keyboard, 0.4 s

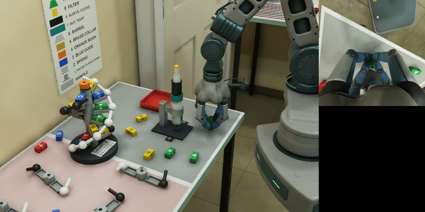R 147 692 1033, 0 100 0, -74 0 -67, 13, tips 0 -15 156, 16 0 157, 0 17 157, -16 0 157. Base. Camera 727, -2 52 86, 100 3 0

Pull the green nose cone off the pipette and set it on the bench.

> f10 x13 ring 0 0 1
